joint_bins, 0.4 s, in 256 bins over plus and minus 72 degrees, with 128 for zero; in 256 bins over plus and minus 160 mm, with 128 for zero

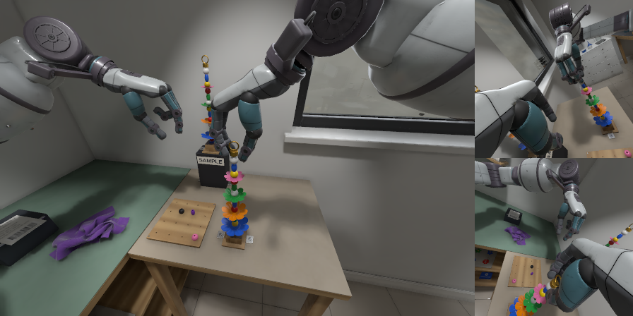R joints 139 37 -74 122 95 -69 27, 564 72 1113, 3 4 -100, 45 89 5, 20, tips 21 38 153, 34 78 155, 9 79 154. L joints 112 71 -47 111 122 -71 -28, 636 267 1122, 10 -27 -96, -33 90 -29, 13, tips 21 -34 153, 23 -82 155, 8 -54 93. Torso joints 295. Base. Head 10 30. Camera 263 15 1270, 85 15 -50, 17 -99 0

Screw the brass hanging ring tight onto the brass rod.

113 119 140 107 166 114 48 43 128 128 128 128 127 128 128 128 128 128 128 128 128 128 128 128 29 128 128 128 128 128 128 128 128 128 128 128 128 128 128 128
